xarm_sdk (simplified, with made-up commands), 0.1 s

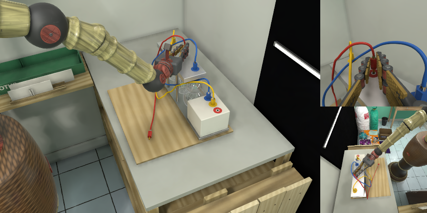R 857 142 1101, 83 54 -12, 54 -84 0, 14. Camera 240 -734 1773, 36 64 -68, 85 -53 -6
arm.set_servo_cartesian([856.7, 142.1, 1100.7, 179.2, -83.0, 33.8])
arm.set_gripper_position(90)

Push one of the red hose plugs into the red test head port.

arm.set_servo_cartesian([853.6, 142.5, 1104.4, 180.2, -81.8, 32.7])
arm.set_gripper_position(0)
